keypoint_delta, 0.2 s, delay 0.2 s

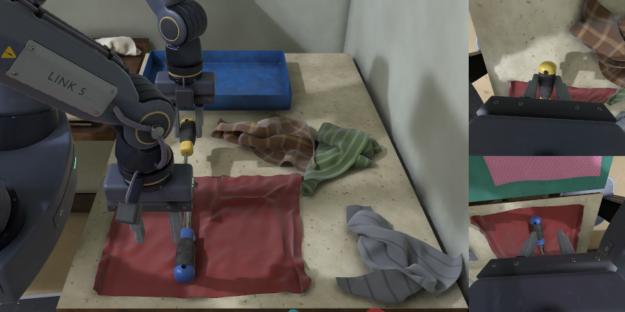R -111 505 502, 0 99 12, -100 0 0, 42. L -94 535 822, -1 100 -3, 100 1 1, 33. Base. Camera 611, 0 59 81, 100 0 0

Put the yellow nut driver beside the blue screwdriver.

R500500500 L520506445495499500511500499
